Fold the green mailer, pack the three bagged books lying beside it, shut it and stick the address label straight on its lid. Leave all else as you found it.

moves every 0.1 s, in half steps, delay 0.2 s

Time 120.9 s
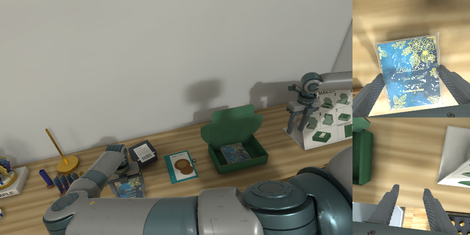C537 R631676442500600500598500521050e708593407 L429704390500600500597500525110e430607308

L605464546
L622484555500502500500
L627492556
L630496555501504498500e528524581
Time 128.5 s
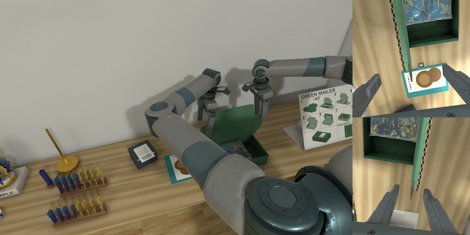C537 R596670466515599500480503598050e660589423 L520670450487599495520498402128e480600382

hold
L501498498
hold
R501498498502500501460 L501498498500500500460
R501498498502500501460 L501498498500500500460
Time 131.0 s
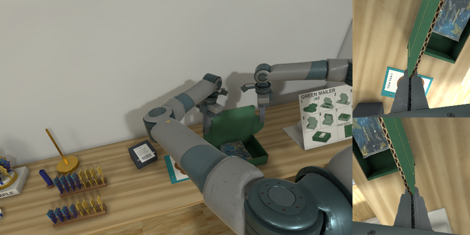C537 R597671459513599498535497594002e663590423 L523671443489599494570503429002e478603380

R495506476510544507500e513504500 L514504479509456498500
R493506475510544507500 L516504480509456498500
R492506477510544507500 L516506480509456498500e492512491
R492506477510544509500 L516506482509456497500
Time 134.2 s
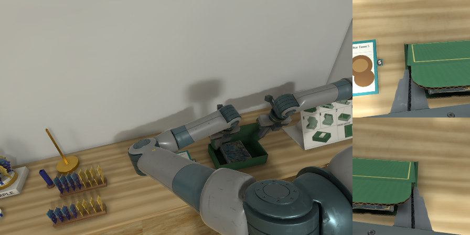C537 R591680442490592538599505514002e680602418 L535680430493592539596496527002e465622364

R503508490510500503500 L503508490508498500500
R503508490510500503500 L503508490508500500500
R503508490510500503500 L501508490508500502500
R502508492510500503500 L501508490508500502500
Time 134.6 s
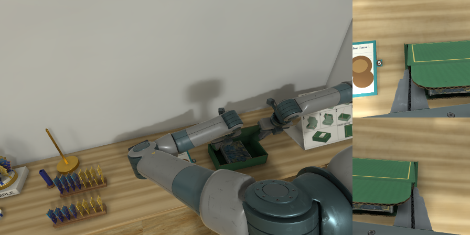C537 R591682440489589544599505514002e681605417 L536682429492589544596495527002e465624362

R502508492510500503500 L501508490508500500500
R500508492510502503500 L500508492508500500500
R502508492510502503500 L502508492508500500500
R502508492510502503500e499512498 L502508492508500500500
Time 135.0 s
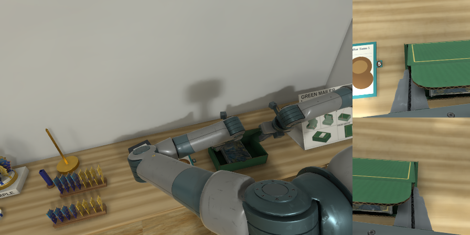C537 R591683440488587549599505514002e681607417 L536683428491587549596495527002e464627361

R502508492510500503500 L502508492508500500500
R502508492510500503500 L500508492510500501500
R502508492510500503500 L500508492510500501500
R502508492510500503500 L500508492510500501500
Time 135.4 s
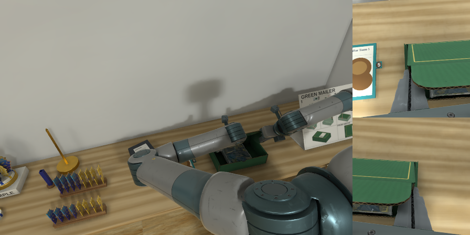C537 R591684439487583554599506514002e681610416 L536684427490583554596494527002e464629359

R502508492510500503500 L502508492510498501500e500508494
R502508494510500503500 L502508492508498500500e500508494
R502508494508500502500 L500508492510500503500
R502508494510500501500 L500508492510502503500
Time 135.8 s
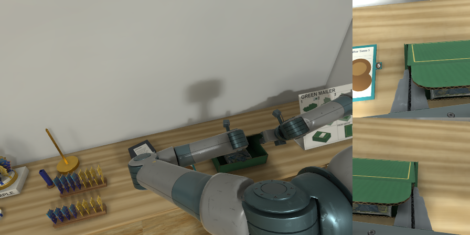C537 R591686438486580559599506515002e682613415 L536686426489580559596494527002e464631357

R502508492510498501500 L500510494509504505500
R504508493511498499500 L500508494509504505500
R504508495509496498500 L500508494509504505500
R504508495511496499500 L498510493509502505500
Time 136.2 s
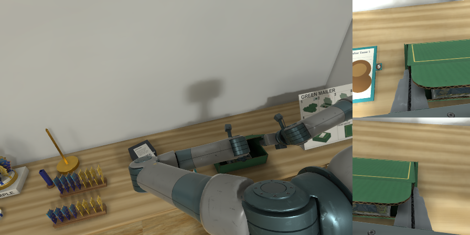C537 R592688437485575564598505517002e681616414 L536688425487575564597495524002e464633356

R504508495511496499500 L498510493509502505500
R504508495511498499500 L498510493509502505500
R504508495509498498500 L498510493508504507500
R504508495511498499500 L498510493508504507500
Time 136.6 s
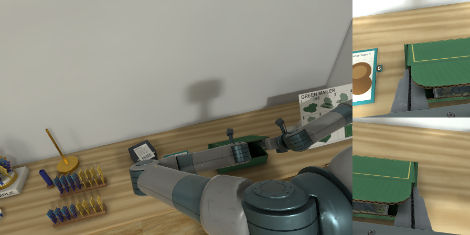C537 R592689437485572568598503519002e681619414 L536689425486572568597497523002e464636354

R504506495509498498500e494506500 L500508494507502504500
hold
hold
L501500498500500500500
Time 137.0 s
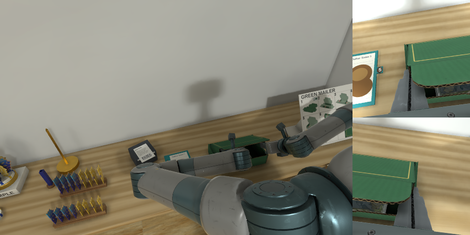C537 R593691436485568572598501520002e680621413 L536691424485568572598499521002e465638353

R501498498
hold
L501500498500500500540
L501500498500500500540
L501498498500500500540
L501496498500500500540
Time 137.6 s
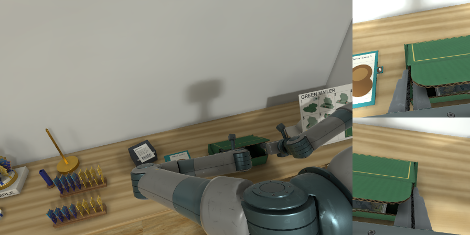C537 R593691436485568572598501520002e680620413 L536691424485568572598499521042e465638353

L501496498500500500540
L501498498500500500532
L501498498
hold
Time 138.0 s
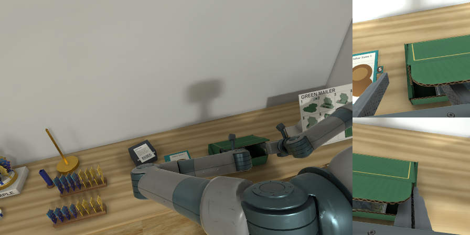C537 R593691436485568572598501520002e680620413 L536691424485568572598499521110e465638353

hold
L501494496
L501488488
L507468461e495492503
L505454433e490490497
L468460430e459480469
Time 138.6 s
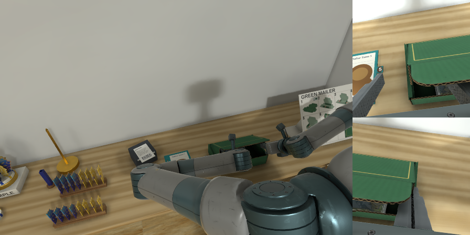C537 R593691436485568572598501520002e680620413 L536689422485568572598499521115e464638353

L420480445501498498500e424466432
L382498463e400452402
L372502473499498496500e399442391
L399498495492508491500e411424411
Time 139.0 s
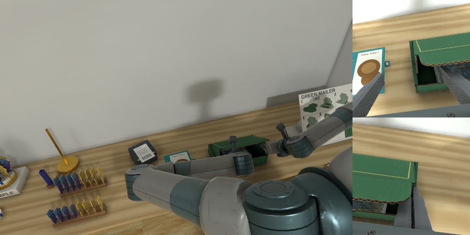C537 R593691436485568572598501520002e680620413 L526685412485568572598499522115e454633344

L435488523484516485500
L467480547477524481500
L489474557473528478500
L499472560473530478500
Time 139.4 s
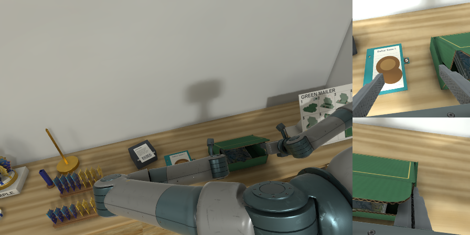C537 R593691436485568572598501520002e680620413 L513685413493573568598495516115e441620332

L505470562474532476500
L510472564474532476500
L521474564474532476500
L542484569473530478500
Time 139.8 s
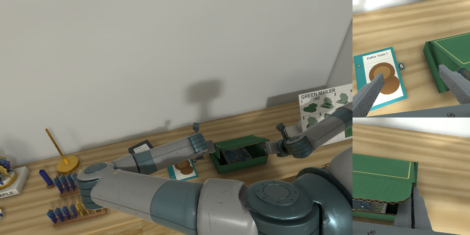C537 R593691436485568572598501520002e680620413 L512681424513582555599483501115e438608334

L566494572475528478500
L594506571477526481500e568498610
L609514570480524482500e581510614
L618520568482522484500e594524613
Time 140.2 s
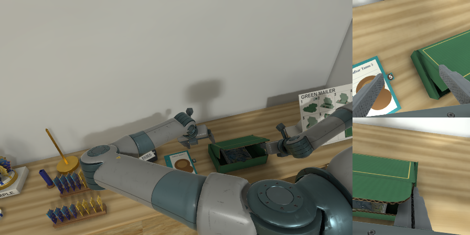C537 R593691436485568572598501520002e680620413 L521679437535587536594468486115e445604348

L618522566482522484500e604536608
L618524566484522485500e614542602
L615526563484520485500
L593536544486516490500
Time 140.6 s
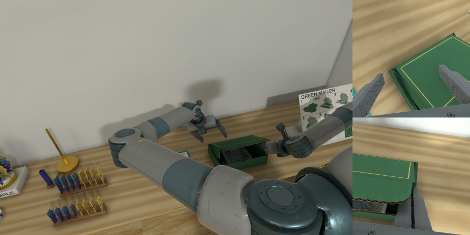C537 R593691436485568572598501520002e680620413 L538683448545586523589459479115e461608366

L566548524492510493500
L535558502496504499500
L515558492
L503542488
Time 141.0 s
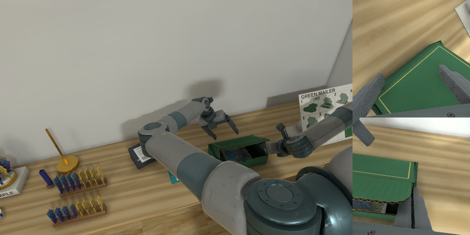C537 R593691436485568572598501520002e680620413 L554691455552584511584451475115e476615375

hold
L499506496
hold
hold
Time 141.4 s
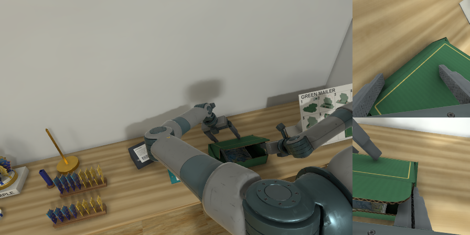C537 R593691436485568572598501520002e680620413 L554696454552585511584452475115e477618375

R501500498500500500520
hold
hold
hold
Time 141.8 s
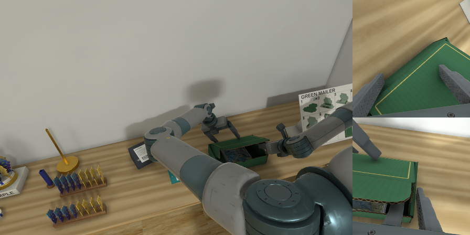C537 R593691436485568572598501520022e680620413 L554696454552584511584451475115e476619375

R501496498
R502492494
R507478477
R512460445500498500500
R536446435492498498500e527476500
R573444451481500494500e571446494
